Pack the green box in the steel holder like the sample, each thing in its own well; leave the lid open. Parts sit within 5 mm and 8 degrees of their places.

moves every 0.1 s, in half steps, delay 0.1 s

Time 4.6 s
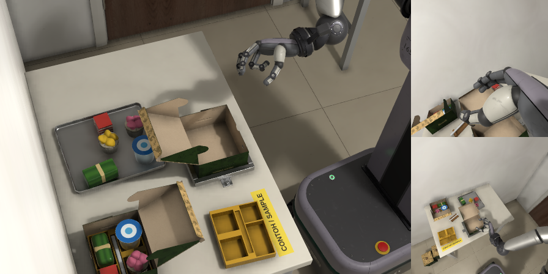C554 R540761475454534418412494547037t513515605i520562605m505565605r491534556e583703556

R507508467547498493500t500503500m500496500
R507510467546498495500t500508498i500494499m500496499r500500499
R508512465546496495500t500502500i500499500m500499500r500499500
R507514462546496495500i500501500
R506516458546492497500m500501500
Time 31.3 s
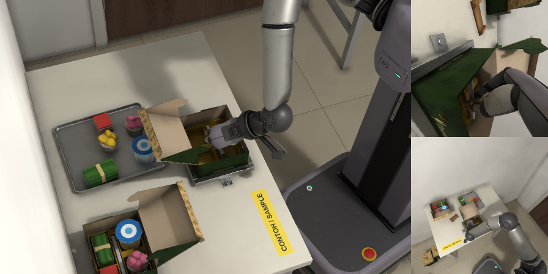C554 R522816472478583551408500461000t513528605i514544606m505537556r491535550e555722508

hold
hold
R502502501
hold
hold
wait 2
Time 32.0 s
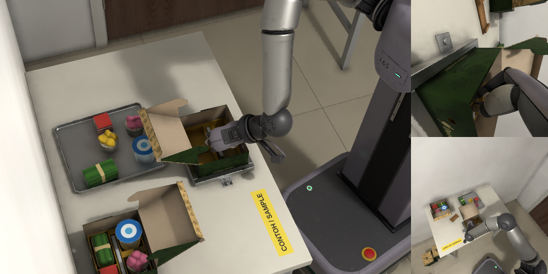C554 R522818472478583552407499462000t513528605i514544606m505537556r491535550e555723507

R503498499t500504499i500499500
Rt500499500i500501500
Rt500498500i500501500
Rt500497500i499503501
Rt500497500i499505501
Rt500494499i498513500m500500502r500500501
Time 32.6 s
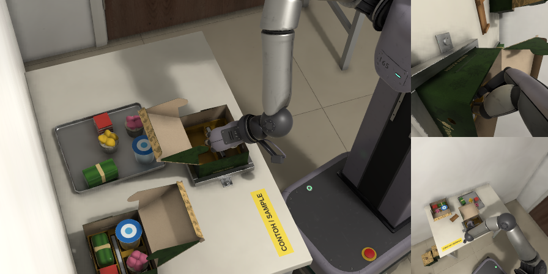C554 R522818472478583552407500462004t513525605i514544606m505537556r491535550e555723507

Rt500493499i499517498m500499504r500499503
Rt500497499i499518497m500499504r500499504
R500498500t500501500i500508499m500500502r500499504
Ri500499501m500500502
Ri500495501m500500502
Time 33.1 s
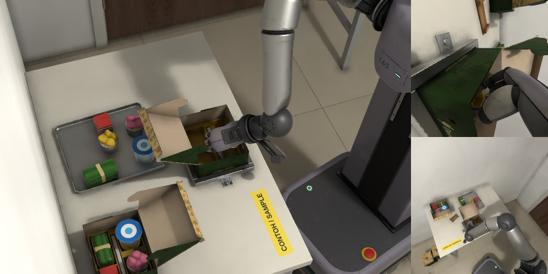C554 R522818472478583552407500462017t513520605i513562604m505537560r492534554e555723507

Rr500500501
hold
hold
Ri500499500
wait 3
R502490501
R502476501
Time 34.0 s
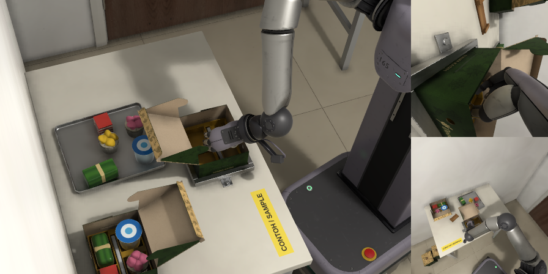C554 R522817472478583552407500462013t513521605i513558605m505536562r492534555e555723507

R504458501
R506440502
R508436501
R506442500
R506460500
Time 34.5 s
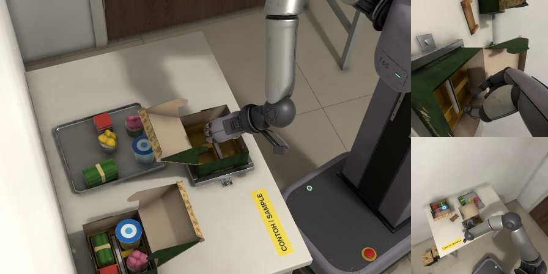C554 R522807472478583552407499462013t513521605i513558605m505536562r492534555e557716512

R504476501
hold
hold
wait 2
Rt499499500i500501501m500500501
Rt499492501i500509502m499501510
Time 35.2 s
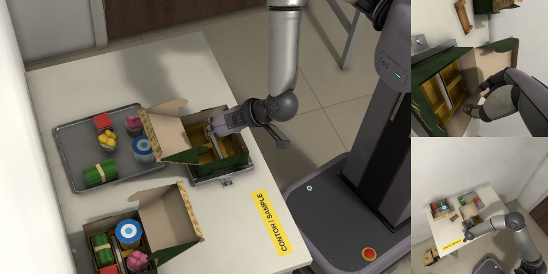C554 R523804472478583552407500462013t513521605i513558606m505536562r492534555e558714513

Rt499481501i502519501m499510527
Rt500473499i505526499m498535539
Rt501476497i504520498m500546532
Ri505513497m501539514
Rm502524502
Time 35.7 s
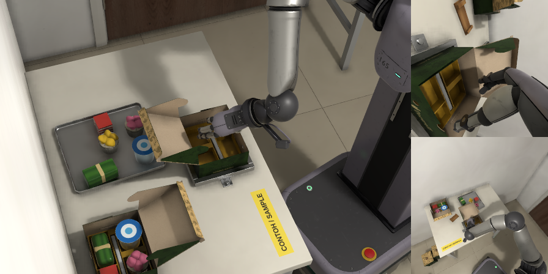C554 R523804472478583552407500462078t513492604i518587605m504579606r492534555e558714513

hold
Ri501501500
Rm500502500
hold
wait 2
R506488502493502502500t500511501i500494501m500494500
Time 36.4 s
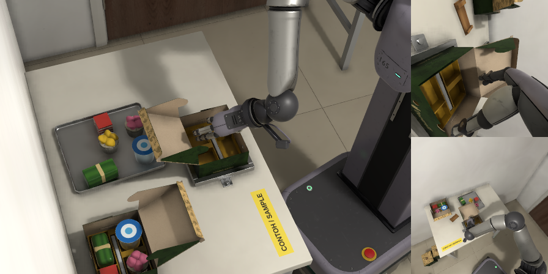C554 R523804472478583552407500462081t513490603i520589604m506590605r492534555e558714513

R508478507485504506500t500517502i500488501m500488500
R510464514476508509500t500516501i500487501m500488500e500474542
R507458522468510512500t500506500i500489500m500488500
R500456525461512514500t500504500i500496500m500495500
R495458526459512514500t500503500i500496500m500495500
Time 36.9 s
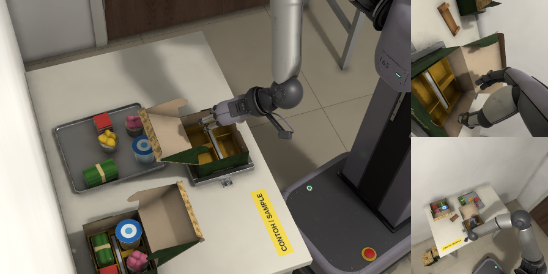C554 R523798475475589538406487468055t513506604i520573606m505574605r492534555e558709521

R491460526459512514500t500504500i500499500m500499500
R488464528459512514500t500512499i500495500m500494499r500500499
R486468529459514514500t500503500i500499500m500498500r500501500
R483470530458514513500t500511499i500493500m500493499r500500499
R481472530458516513500t500494500i500500499m500500501r500500501
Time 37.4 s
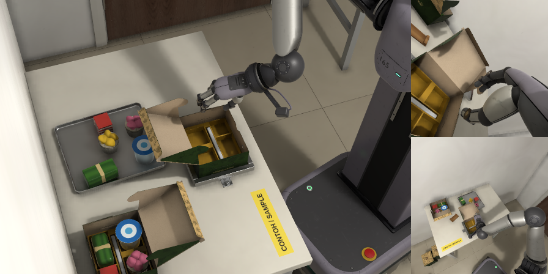C554 R520790480469594512406470484041t513515604i520569606m505569605r492534555e558706536

R479474531460518512500i500501499m500501500
R477476530460520512500i500503500
R474476531463522510500
R469476534463524510500
R466476537465528509500
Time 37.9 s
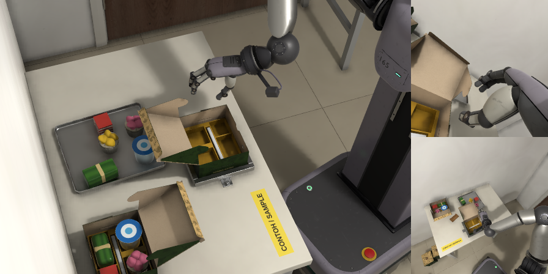C554 R514785486461591489408462508049t513509604i520570605m505570605r492534556e557708548

R461474540468532506500
R454474541473536504500
R450476542482540498500e498512525
R447478543489542494500e498510512
R445478543497544490500e496506499
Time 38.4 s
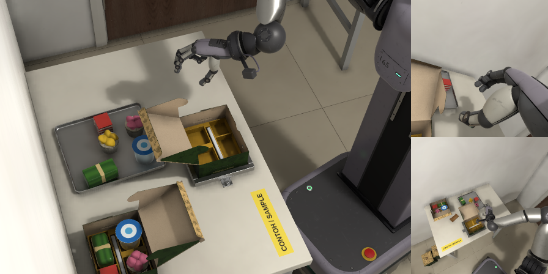C554 R504780495456588484415465539049t513509604i520570605m505570605r492534556e557710556

R444480540500544487500
R444482540503542486500
R444486540501542484500
R441490543502542482500
R438494544500542481500
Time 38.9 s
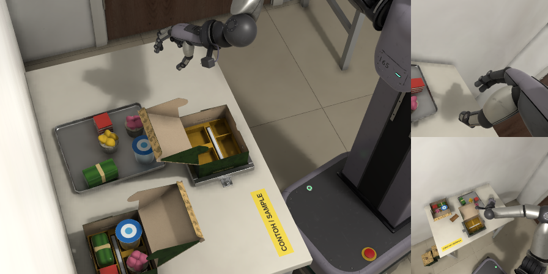C554 R492777505463593498428473564049t513509604i520570605m505570605r492534556e555711553

R435500547496538480500
R437506548494536481500
R447514543492528487500
R461516533492522491500
R478512520
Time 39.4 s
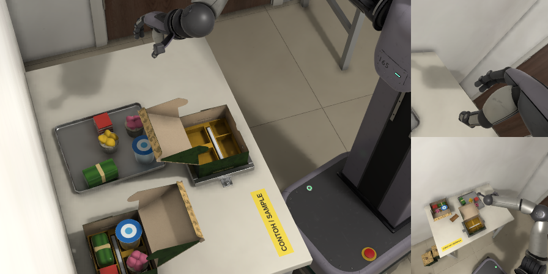C554 R479779515475597501443484581049t513509604i520570605m505570605r492534556e551716549

hold
hold
hold
B501500501
B508497510
B522492525
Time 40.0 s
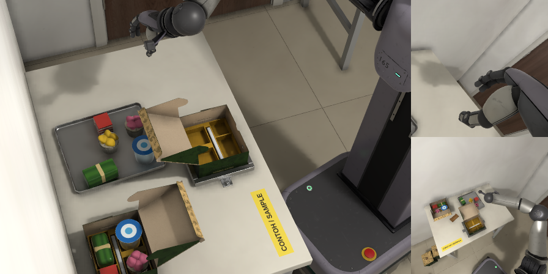C554 R478780515476597501445485582049t513509604i520570605m505570605r492534556e549717548

B536487541
R488508492 B546483553
B550482558
B548483555
B540486545
